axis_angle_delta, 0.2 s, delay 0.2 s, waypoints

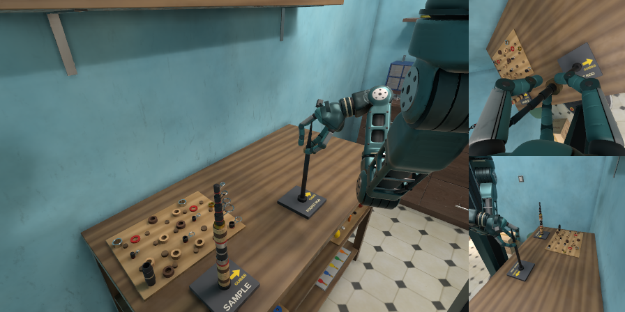R 377 -285 238, 46 29 -84, -82 -23 -53, 26, tips 0 -17 150, 20 12 152, -20 12 152. Base. Camera 110 446 625, 53 -69 -49, -80 -60 -3

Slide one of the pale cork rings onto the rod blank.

position: 0.0 0.0 -6.1; rotation: -0.74 -0.56 -0.38 2.0; gripper: 1.2; thumb: 0.0 -0.1 0.0; index: -0.6 -0.4 -0.2; middle: 0.7 -0.4 -0.3
base: 0.0 0.0 0.0
